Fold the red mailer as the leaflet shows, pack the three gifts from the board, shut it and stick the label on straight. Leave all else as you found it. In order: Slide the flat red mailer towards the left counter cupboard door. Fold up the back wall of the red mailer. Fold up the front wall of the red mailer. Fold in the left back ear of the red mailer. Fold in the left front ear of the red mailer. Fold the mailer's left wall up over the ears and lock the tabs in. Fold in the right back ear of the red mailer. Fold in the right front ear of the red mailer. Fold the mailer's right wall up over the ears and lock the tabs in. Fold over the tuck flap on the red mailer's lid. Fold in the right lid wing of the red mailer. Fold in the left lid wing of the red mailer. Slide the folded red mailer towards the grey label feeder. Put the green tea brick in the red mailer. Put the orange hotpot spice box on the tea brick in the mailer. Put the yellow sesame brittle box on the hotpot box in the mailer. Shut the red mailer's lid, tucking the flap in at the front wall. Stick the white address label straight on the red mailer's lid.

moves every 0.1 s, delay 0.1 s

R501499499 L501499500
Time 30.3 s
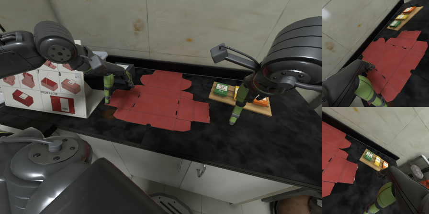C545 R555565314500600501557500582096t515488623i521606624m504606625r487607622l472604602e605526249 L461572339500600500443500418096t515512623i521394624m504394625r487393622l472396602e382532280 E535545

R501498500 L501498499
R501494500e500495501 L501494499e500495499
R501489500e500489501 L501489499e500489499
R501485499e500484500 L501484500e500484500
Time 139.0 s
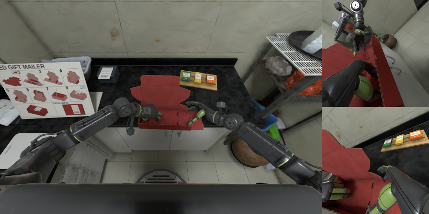C555 R534642337413549500510519598096t516478619i523615620m506618619r488566606l473579604e612603249 L486651333501597526401505486042t515482625i524425625m506425625r490460566l479461559e402606277 E500555

Rt499509504i500491504m501488506r502475462l506460456
Rr501495485l502490472 Lt504495499
Rr500500498l500500491
Rr500500498l500501497
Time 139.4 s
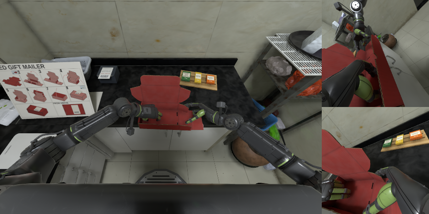C555 R534642337413549500510519598096t515488623i524606624m506606625r490541569l478539562e612603249 L486652333501597526401505486042t515482624i524425625m506425625r490460566l479461559e402606277 E500555

Rl501500498e498503498 Lt503495500
Rr500500498l501500499e491511493
Rr500499498e485517489
Re482519489
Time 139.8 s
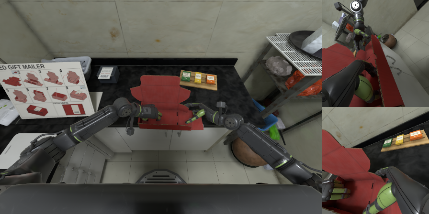C555 R534642337413549499510519598096t515488623i524606624m507606625r490541567l479539560e608607246 L486652333501597525401505486042t515482624i524425625m506425625r490460566l479461559e402606277 E500555

R499500501501500500500e481519489
Re485515492 Lt503494501
hold
hold
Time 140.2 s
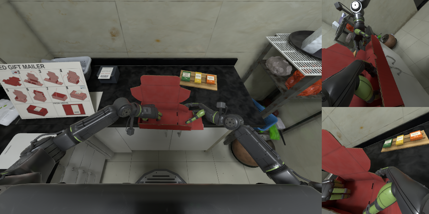C555 R534642337413549500510519598096t515488623i523606624m507606625r490540566l479539560e603612243 L486651333501597526401505486042t515482625i524425625m506425625r490460566l479461559e402606277 E500555

hold
R500500502
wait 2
R513492499503499494500t500516501i500485501m500489500
R525485498507498489500t500517501i500484501m500488500 Lt504494499
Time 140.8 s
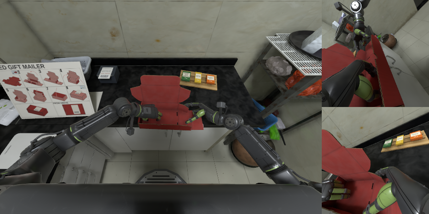C555 R536641337414552500510517598095t515492624i523601625m507603625r490540566l479539560e605611243 L486651333501597525401505486042t515481625i524425625m506425625r490460566l479461559e402606277 E500555

R526485502509497488500t500514500i500487500m500488500
R520491507509497488500t500513500i500488500m500488500
R513497516508498488500t500515500i500487500m500488500
R507503524508498488500t500513500i500488500m500488500
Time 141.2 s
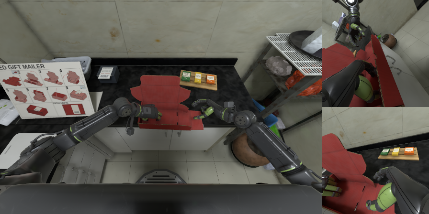C555 R546637340425566505508502600056t515512624i523582625m506586625r490540566l479539560e610606243 L486651333501597526401505486042t515482624i524425625m506425625r490460566l479461559e401606277 E500555

R502508531509497488500t500504500i500495500m500488500
R500510532509498488500t500502500i500496500m500495500
R499507522506499493500t500502500m500495500
Rt501509499i500495499m500496499r500500499l500500499 Lt503494500
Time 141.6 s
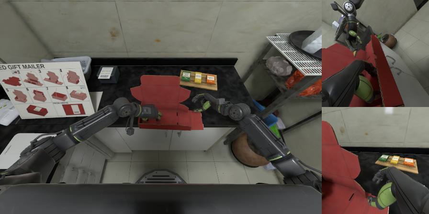C555 R547641351436576511504489599042t515518624i523574625m506576625r490540566l479539560e606608252 L486651333501597525401505486042t515482624i524425625m506425625r490460566l479461559e402606276 E500555

Rt500501500i500499500m500498500r500501500l500500499
Rt501511498i500494499m500494498r500501499l500500499
Rt500497501i500502501m500501501r500500501l500500501 Lt503494501
hold
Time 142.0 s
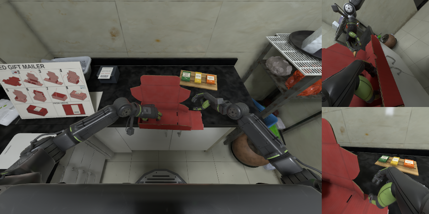C555 R547641351436576511504489599029t516526623i523570625m506571624r490540566l479539559e606608252 L486651333501597526401505486042t515482624i524425625m506425625r490460566l479461559e402606277 E500555

Rm500503501
R500500501
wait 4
Lt503495499
hold
hold
hold
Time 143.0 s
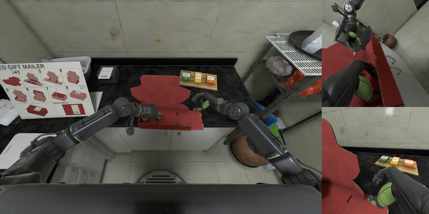C555 R547641351436576511504489599039t515520625i523574626m506574625r490540567l478539560e606608252 L486651333501597525401505486042t515482624i524425625m506425625r490460566l479461559e402606277 E500555

hold
Lt503494500
hold
R501501501
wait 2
Lt503494501
hold
R493503502
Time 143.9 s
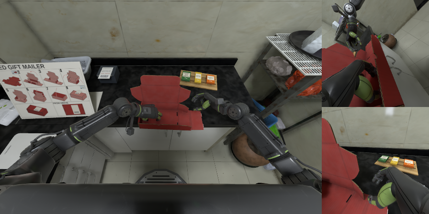C555 R547641351436576511504489599039t515520625i523574626m506574625r490540567l478539560e606608252 L486651333501597525401505486042t515482624i524425625m506425625r490460566l479461559e402606277 E500555

R480509502
R474513502
R475512501
R484508495
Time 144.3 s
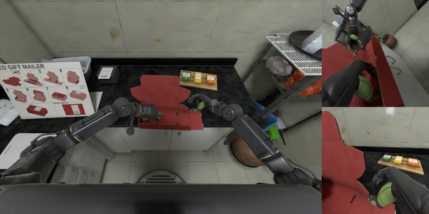C555 R539645352436576511504489599039t515520625i523574626m506574625r490540567l478539560e599613253 L486651333501597526401505486042t515481625i524425625m506425625r490460566l479461559e402606277 E500555

R495504485 Lt503494499
R499502478
R495501475
R488501476 Lt503495500
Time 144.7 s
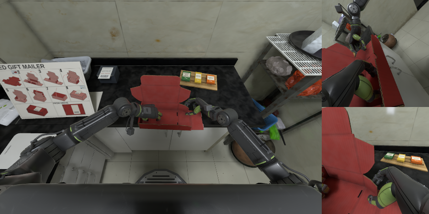C555 R536647344436576511504489599039t515520625i523574626m506574625r490540567l478539560e600614245 L486651333501597525401505486042t515481624i524425625m506425625r490460566l479461559e402606277 E500555

R481502479
R477503485501501498500i500498499
R476502492505504496500i500497499
R477501498509507494500i501497499
